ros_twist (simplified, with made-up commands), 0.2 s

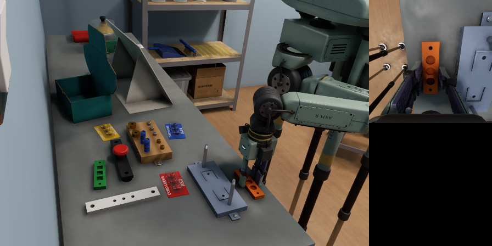R 461 202 24, 0 0 -100, 100 0 0, 31. Base. Camera 920 764 611, -34 -79 -51, -93 35 7

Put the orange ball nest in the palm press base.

twist: {linear: {x: 0.005, y: 0.000, z: 0.124}, angular: {x: 0.00, y: 0.00, z: 0.00}}
gripper: {position: 0.023}
cmd_vel: {linear: {x: 0.000, y: 0.000}, angular: {z: 0.00}}
